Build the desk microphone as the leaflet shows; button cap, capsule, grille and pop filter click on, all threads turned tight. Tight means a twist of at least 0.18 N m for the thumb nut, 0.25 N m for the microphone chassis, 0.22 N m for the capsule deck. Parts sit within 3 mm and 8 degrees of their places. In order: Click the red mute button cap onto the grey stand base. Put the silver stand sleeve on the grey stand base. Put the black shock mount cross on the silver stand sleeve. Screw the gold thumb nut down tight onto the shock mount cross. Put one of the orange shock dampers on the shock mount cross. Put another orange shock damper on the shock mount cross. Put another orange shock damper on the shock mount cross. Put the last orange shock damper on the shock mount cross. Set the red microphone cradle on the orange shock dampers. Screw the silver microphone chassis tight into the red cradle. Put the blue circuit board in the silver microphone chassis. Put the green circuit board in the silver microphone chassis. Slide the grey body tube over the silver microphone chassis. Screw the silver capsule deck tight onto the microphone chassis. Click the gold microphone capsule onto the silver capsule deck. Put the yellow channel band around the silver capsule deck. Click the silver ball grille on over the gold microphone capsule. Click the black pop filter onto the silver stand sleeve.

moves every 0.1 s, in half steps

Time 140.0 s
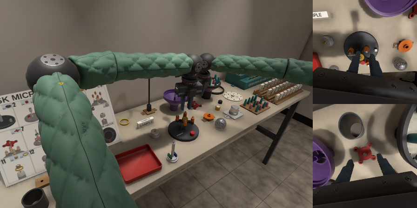C532 R562633483492599510583500556062e673565409 L537616429500600500596500530024e437546353

R494528500508484506500 L434470408e428492444
R494508496 L421486391e414502431
L419496383e411506423
L419498383e413508417
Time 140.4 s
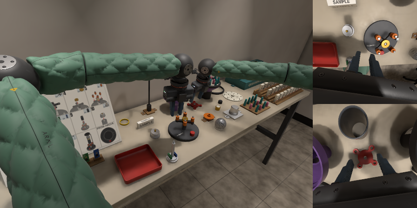C532 R561636483489599513579500562062e675568409 L523612408500600501596499530024e419543337

L421500383e414512411
L425500390e423516413
L436508408e437520426
L458522440
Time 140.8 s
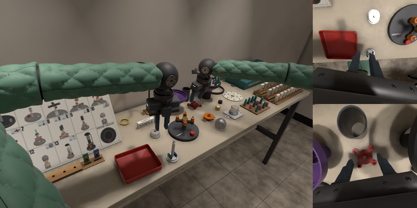C532 R562636483489599513579500561062e675568409 L507613386500600501596499529024e402545317

L480528471
L493518490
L500506496
hold
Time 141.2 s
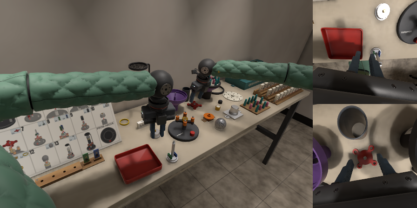C532 R562637483489599513579500561062e675568409 L505617383500600500596500529024e400547314

L500498496
hold
hold
hold
hold
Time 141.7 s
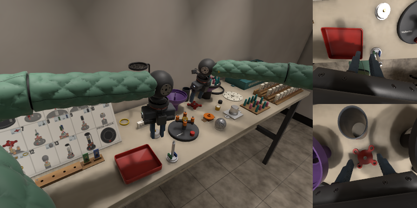C532 R562637483489599513579500561062e675568409 L505618382500600500596500530024e400548314

R498496498 L502498500
hold
hold
hold
R498502498
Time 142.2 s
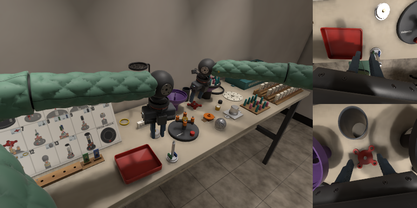C532 R561636483489599513579500561062e675568409 L505618383500600500596500529024e400548315

R498510498502498500500
R498522498
R498532496500500500500
R500530496
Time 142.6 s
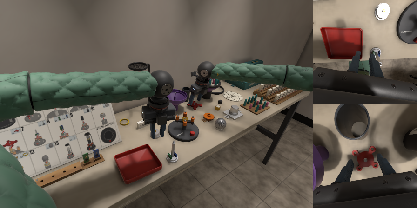C532 R561641483489598514578500562062e675570409 L505618383500600500596500529024e400548315

R500522498
R500508498
hold
hold
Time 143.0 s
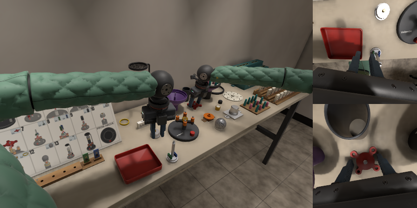C532 R561645483489598514579500562062e675572410 L505618383500600500596500529024e400548315

R500496498500500500460
R500496498500500500460
R500496498500500500460
R500496498500500500490
R500496498500500500490
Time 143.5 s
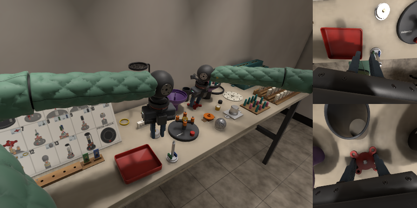C532 R561645483489599513579500562046e675572410 L505618383500600500596500529024e400548315

R498496498500500500490
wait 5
R500486498
R500470498
R500438498e490478501
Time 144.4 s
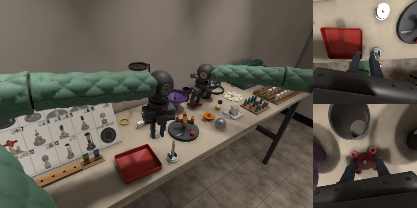C532 R561642483489598513579500562046e675571409 L505618383500600500596500529024e400548315

R500410498e488462499
R500392496
R498392492
R490410475
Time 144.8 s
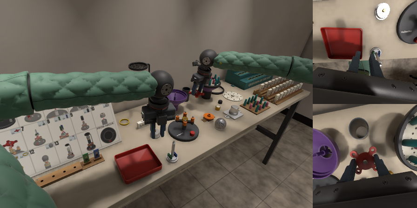C532 R561622482489598513579500562046e675562408 L505618383500600500596500529024e400548315

R479432451
R465462414
R453484387500502500500e490484501
R446496371e488484501
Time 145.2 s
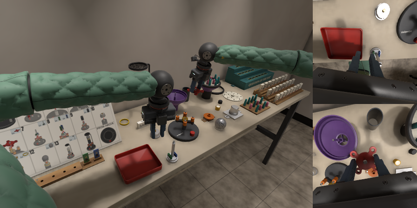C532 R556613469489598514579500562046e676556406 L505618383500600500596500529024e400548315

R446498369e480488505
R444498367e474490508
R446498371498502500500e469488510
R451502381e465492512
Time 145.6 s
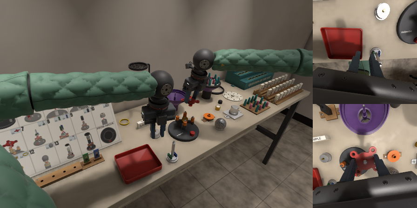C532 R543613438489598514580500561046e673552406 L505618383500600500596500529024e400548315

R460506402e467496512
R474518437e473506512 L502498498
R488528473
R498520492
